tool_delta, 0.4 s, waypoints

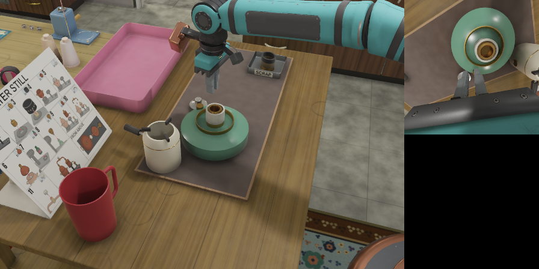R 22 695 925, 0 100 0, -52 0 -85, 13. Base. Camera 857, -1 69 72, 100 1 0

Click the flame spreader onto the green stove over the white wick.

R423452541499500500529 B500500500
